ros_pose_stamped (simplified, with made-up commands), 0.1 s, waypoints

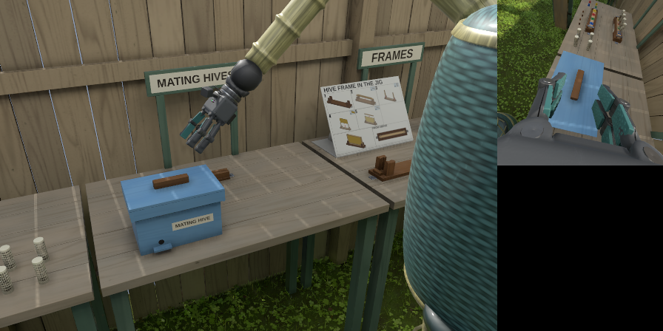R 777 126 1136, 22 68 -70, 95 -31 -1, 58. Base. Camera -78 685 1553, 67 -60 -44, -67 -74 -2
pose: {position: {x: 0.7765, y: 0.1259, z: 1.1358}, orientation: {x: -0.748, y: -0.538, z: -0.313, w: 0.231}}
gripper: {position: 0.0578}
base: {forward: 0.0000, left: 0.0000, turn_left: 0.000}

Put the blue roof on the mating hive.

finished: true
